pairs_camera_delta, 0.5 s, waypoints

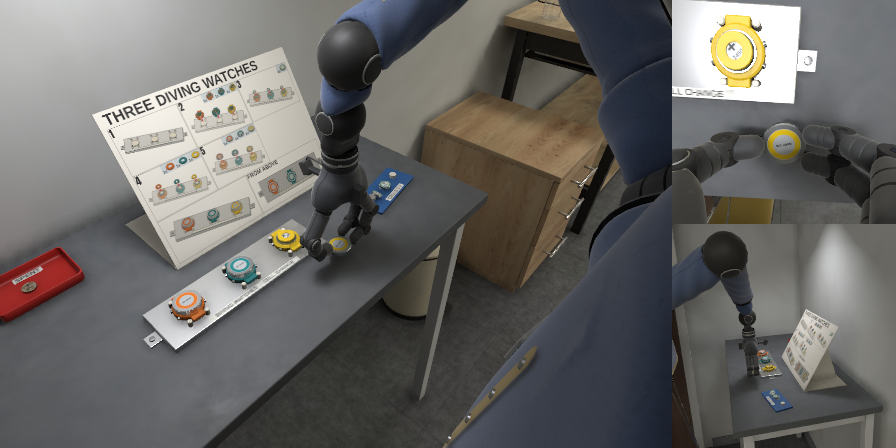R 4 38 874, -1 76 65, 68 -47 56, 36, tips 0 -31 159, 15 28 160, -15 28 160. Base. Camera 1511, 0 -76 -65

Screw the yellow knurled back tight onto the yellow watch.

position x=-63 y=-29 z=-5 rotation rx=+0.0 ry=+0.1 rz=-0.1 grip=-15 thumb thumb_x=+0 thumb_y=+9 thumb_z=-4 index index_x=+0 index_y=-8 index_z=-3 middle middle_x=+0 middle_y=-8 middle_z=-3 | base forward=+0 left=+0 turn_left=+0.0
